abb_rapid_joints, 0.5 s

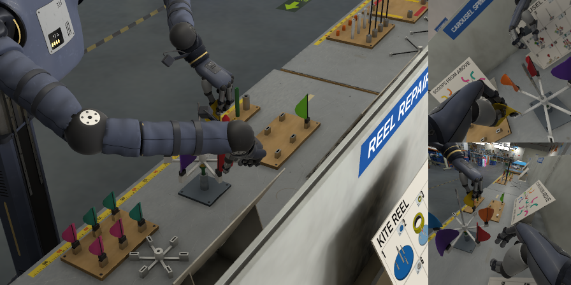R joints 67 20 -78 53 114 -67 -43, 574 -45 209, -40 15 -90, 34 94 0, 33, tips 15 23 124, 24 70 125, 6 70 125, -10 40 66, -21 39 59. L joints 49 59 -75 126 27 -62 61, 462 183 219, 4 -1 -100, -97 24 -4, 0, tips 15 -41 124, 24 -51 125, 6 -52 125, -10 -42 56, -22 -41 51. Torso joints 784. Base. Camera 983 -1290 1139, -29 78 -55, 95 31 -5
T_ROB_R: MoveAbsJ [66.5,20.4,-78.0,53.0,114.3,-67.1,-42.8], vmax, fine, tool0;
T_ROB_R: g_MoveTo 32.7;
T_ROB_R: Set_thumb [15.2,22.7,124.1];
T_ROB_R: Set_index [23.8,70.4,125.1];
T_ROB_R: Set_middle [6.0,70.3,124.9];
T_ROB_R: Set_ring [-9.7,40.4,65.6];
T_ROB_R: Set_little [-21.3,39.2,59.1];
T_ROB_L: MoveAbsJ [48.7,59.3,-75.2,126.2,27.0,-62.3,61.5], vmax, fine, tool0;
T_ROB_L: g_MoveTo 0.0;
T_ROB_L: Set_thumb [15.2,-41.1,123.7];
T_ROB_L: Set_index [24.2,-50.8,125.3];
T_ROB_L: Set_middle [6.2,-51.5,124.8];
T_ROB_L: Set_ring [-9.9,-42.1,56.3];
T_ROB_L: Set_little [-21.6,-41.5,50.9];
Set_torso [783.7];
Set_base [0.0,0.0,0.0];

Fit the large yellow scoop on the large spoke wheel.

T_ROB_R: g_MoveTo 33.1;
T_ROB_R: Set_thumb [15.3,22.4,124.2];
T_ROB_R: Set_index [23.8,70.6,125.2];
T_ROB_R: Set_middle [6.0,70.5,124.9];
T_ROB_R: Set_ring [-9.7,40.5,65.5];
T_ROB_R: Set_little [-21.1,39.2,59.0];
T_ROB_L: MoveAbsJ [48.2,57.7,-75.0,125.4,25.5,-64.7,63.7], vmax, fine, tool0;
T_ROB_L: Set_thumb [17.1,-56.2,117.7];
T_ROB_L: Set_index [21.6,-43.1,122.3];
T_ROB_L: Set_middle [5.6,-45.2,121.6];
T_ROB_L: Set_ring [-10.4,-41.6,56.8];
T_ROB_L: Set_little [-21.0,-40.6,51.6];
